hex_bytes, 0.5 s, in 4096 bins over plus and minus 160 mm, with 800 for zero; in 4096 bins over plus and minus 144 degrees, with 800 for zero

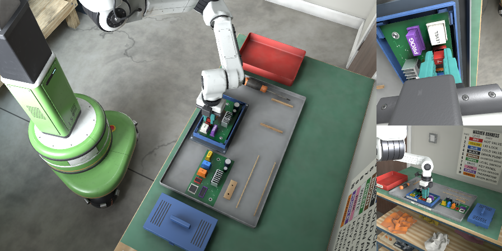R 74 1126 694, 0 100 0, -90 0 44, 17. Base. Camera 1187, -1 86 51, 100 1 0

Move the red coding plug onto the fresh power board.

AF6737685800800800FFE800800800
